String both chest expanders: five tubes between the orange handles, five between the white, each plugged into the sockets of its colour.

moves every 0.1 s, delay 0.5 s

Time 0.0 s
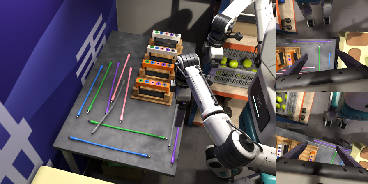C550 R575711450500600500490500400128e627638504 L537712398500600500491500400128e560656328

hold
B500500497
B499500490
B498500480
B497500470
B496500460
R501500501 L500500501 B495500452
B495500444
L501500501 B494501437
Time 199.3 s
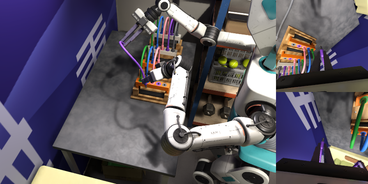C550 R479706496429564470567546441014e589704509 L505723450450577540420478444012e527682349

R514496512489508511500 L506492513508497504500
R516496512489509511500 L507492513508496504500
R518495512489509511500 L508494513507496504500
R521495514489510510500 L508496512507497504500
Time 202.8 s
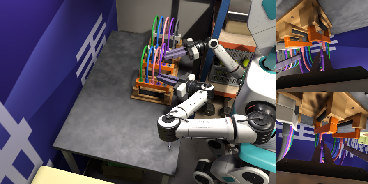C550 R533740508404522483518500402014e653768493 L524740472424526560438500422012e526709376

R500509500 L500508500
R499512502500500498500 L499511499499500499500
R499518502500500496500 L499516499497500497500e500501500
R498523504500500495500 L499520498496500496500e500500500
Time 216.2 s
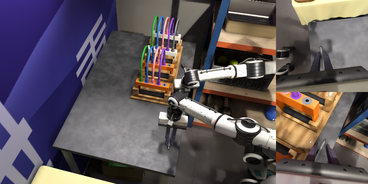C550 R558782485496589545600500509015e635716462 L535783400495597475402500520013e595703369

R500493497497503501500 L500492501502498500500
R501485494494506502500 L501484503505497499500
R499473493490508503500 L502477506509495499500e488482475
R496465494487510505500 L502475511512494499500e489481473
R492459498486511507500 L500479515513494500500e492484478
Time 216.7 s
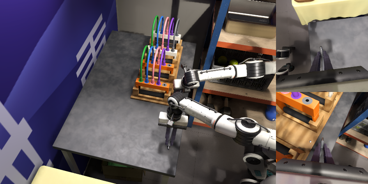C550 R558782485496589545600500509014e635716462 L535783400495597475402500520013e595703369

R489461501487510509500 L498484519513494502500e494491482
R487466504487509510500 L497487520513494503500
R486472505487509511500 L497488521514494503500
R486478505488509511500 L497489521514494503500
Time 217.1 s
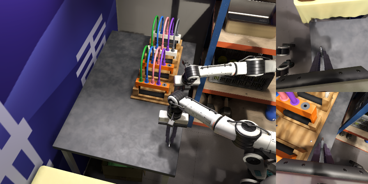C550 R558774483496593535600505499014e635712466 L536776402497599484401499514013e591697359

R488482504488509511500 L496490521514494503500
R490484504487509510500 L496490521514494503500
R491484505487510510500 L496490522514494503500
R492483505486510510500 L496490523515495503500
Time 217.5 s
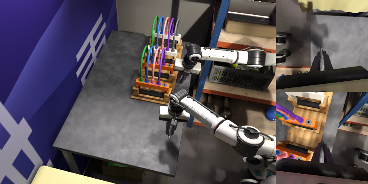C550 R553758484487598517597516482014e636706473 L535769410494600503400494504013e589694351

R494484505486509509500 L497489524515495503500
R495485506486509509500 L498488525515494504500e499500486
R496486507487510509500 L499486527515494504500
R497488509487510509500 L501484528516495503500
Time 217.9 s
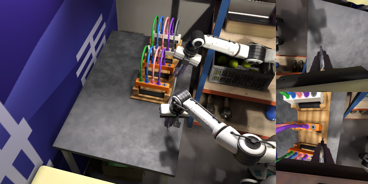C550 R548750485473596502590526464014e638707480 L533764419488597523401490493013e588694344

R497488511487510509500 L501483530516495503500
R498492512486510508500 L501484530516495504500
R498493512486510508500 L502483531516496504500
R498494512487510509500 L502482531516496503500
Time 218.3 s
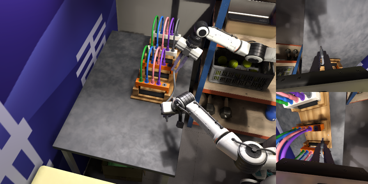C550 R545742488457589486577529444014e642713485 L532758431480587545403487481013e587695339

R498495512487510509500 L502483530517496503500
R499497513487511509500 L500483529517497504500
R499498513487511508500 L498485528517497504500
R498501513487510508500 L497486527517498503500e502510506
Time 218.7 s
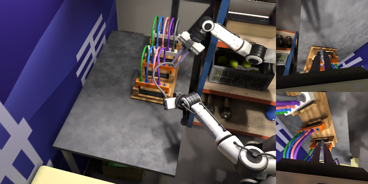C550 R544738493443579476564525427014e647719490 L533751445472573563405488471013e587698336

R496503513487510509500 L497488525517498503500e502513509
R496504513488511509500 L497492523516499503500
R496505512489510507500 L498497522515500502500
R496504509491507506500 L498498516512500502500
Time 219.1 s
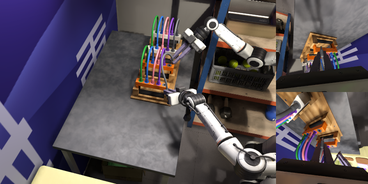C550 R544736499429565473548516414014e653728491 L533743458465554577407492463013e588703338

R498503506494505504500 L499500510508499501500
R500502503497503502500 L500501505504499501500
hold
hold
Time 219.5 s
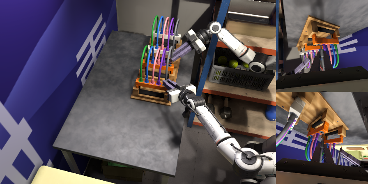C550 R542738505418550474532504406014e657736489 L532740468463532587408498461013e589709342

hold
hold
hold
hold
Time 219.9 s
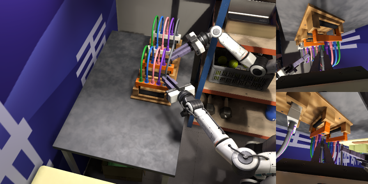C550 R541739506414545475528500404014e659738488 L532740471461525589408500460013e591714344

hold
hold
hold
hold
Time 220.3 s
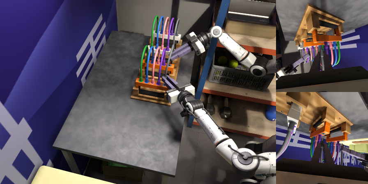C550 R541739506414545475528500404014e659738488 L532740471461525589408500460013e591714344

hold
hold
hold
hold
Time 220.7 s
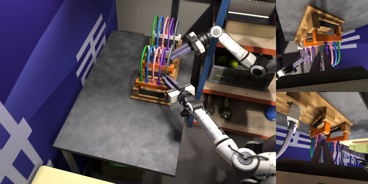C550 R541739506414546475528500404014e659738488 L532740471461525589408500460013e591714344

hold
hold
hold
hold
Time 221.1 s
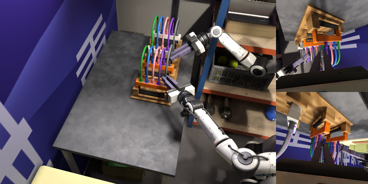C550 R541739506414546475528500404014e659738488 L532740471461525589408500460013e591714344

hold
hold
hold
R500502500 L500502500
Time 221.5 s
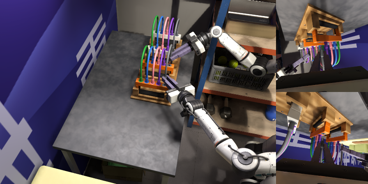C550 R541739506414546475528500404014e659738488 L532740471461525589408500460013e591714344

R500504500 L500504500
R500508500 L501507500
R500510500 L501508500
R500510499 L500509501
R500508500 L500509501
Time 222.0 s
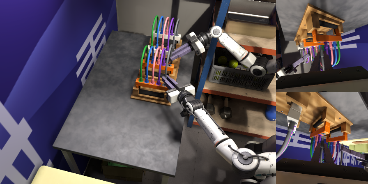C550 R541739506414546475528500404014e659738488 L532740471461525589408500460013e591714344

R500508500 L500507500
R500509500 L500508499
R500514500500500498500 L499513499499500499500
R500521501500500496500 L498519499497500498500
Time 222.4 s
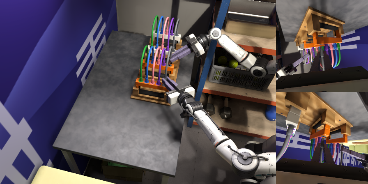C550 R542743506415546475528500404014e660740487 L532743471461525589408500460013e591716344

R500528502500500494500 L498525498495500497500
R501532502500500493500 L497528497494500497500e498486509
R501539503500500491500 L496535497493499497500e498485510
R501546503501500490500 L496540496492499496500e499488510
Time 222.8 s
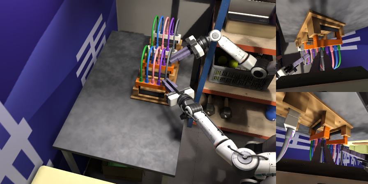C550 R542745506414545475528500404014e660741487 L532745471461524589408500460013e591715345

R501546503501500489500 L495537496e500494507
R501540503 L496536496e500501505
R501533502501500491500 L497532497e501508499
R500526502501500493500 L497527497493499497500e501513496
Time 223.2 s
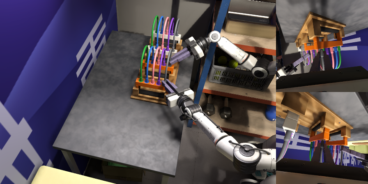C550 R541747506414544474528499404014e660740487 L532748471461524589408500460013e590709348

R500524502 L497526497e501511498
Le501505501
R500524502501500494500
hold
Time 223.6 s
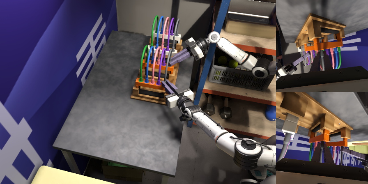C550 R542748506414545474528499404014e660740487 L532748471462524589408500460013e590707349

hold
R500517501501500495500 L498519498495500498500e502512497
R500511501501500497500 L499513499496500498500e505521494
R500504500501500498500 L499506499498500499500e505519494
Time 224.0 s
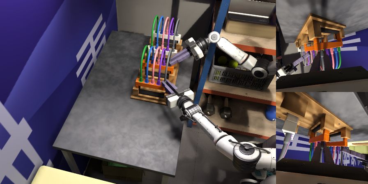C550 R542748506414545474528499404014e660741487 L532748471461524589408500460013e590710348

R500498500501500499515 L499500500499500500510e503512498
R500497500501500500500 L499499500e502505499
R500496500
hold
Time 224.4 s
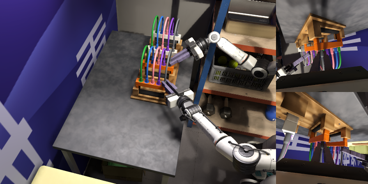C550 R542748506414545475528499404014e660741487 L532748471462525589408500460013e591714346

R501500500 L501500498
R509499503500501500500 L504498491501501500500
R518497506500502500500 L508496482501502499500
R523494505501503499500 L512492475501502499500
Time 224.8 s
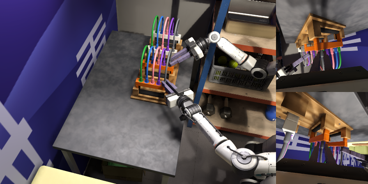C550 R542747506414545475528500404029e661741487 L532748471462525589408500460023e592717345

R524492502502503499500 L514490473501502499500
R522488498502503499500 L513487475501503500500
R519485498502504499500 L512482479502503500500
R519480502503504499500 L510478482
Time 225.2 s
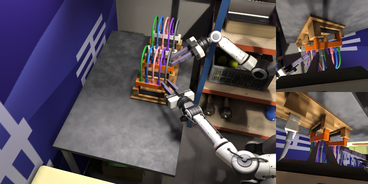C550 R547746508414546477526501403029e663743487 L534746466463525590408501462023e591718340

R520477508503504499500 L509476484501502499500
R517481511 L506480489e497480485
R511488510500501500500 L504486493e498486491
R505494506500501500500 L502494497500501500500e500495495
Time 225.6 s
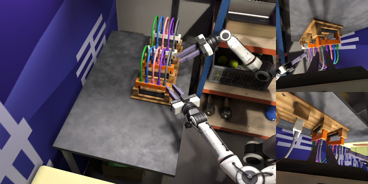C550 R556740507414548484520504402029e670748488 L539740455466523591406502465023e592717326

hold
hold
hold
hold
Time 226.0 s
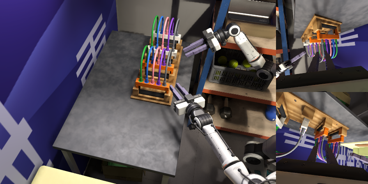C550 R562733511413549488517506402029e672747491 L541732451468523592406503466023e592712319

hold
hold
hold
hold
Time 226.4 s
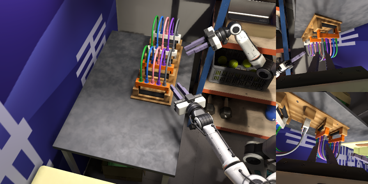C550 R563732512413549489516506402029e672747492 L541732450468523592406503467023e592712319

hold
hold
hold
hold
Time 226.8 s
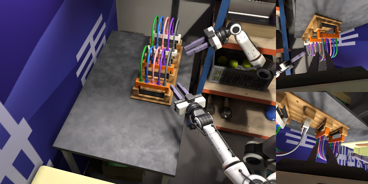C550 R563732512413549489516506402029e672747491 L541732450468523592406503467023e592712319

hold
hold
hold
hold
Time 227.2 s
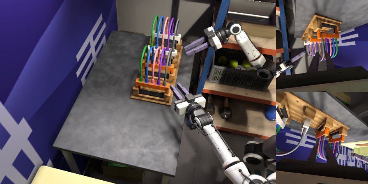C550 R563732512413549489516506402029e672747491 L541732450468523592406503467023e592712319

done
